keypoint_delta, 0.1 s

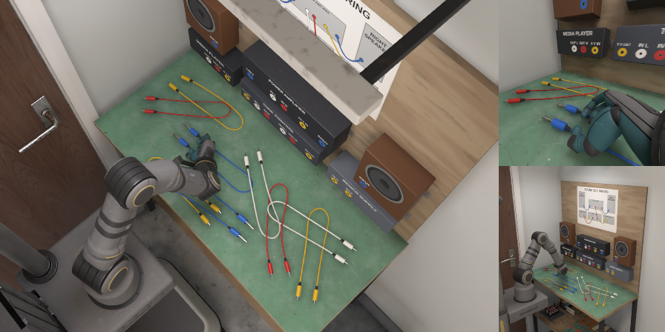R -160 1568 715, -55 73 41, 60 0 80, 9, tips 15 24 90, 15 55 91, 5 36 62. Base. Camera 1593, 0 92 39, 100 0 0

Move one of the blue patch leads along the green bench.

R495505503498501497504501504t500500500i500500500m500500500 B500500500
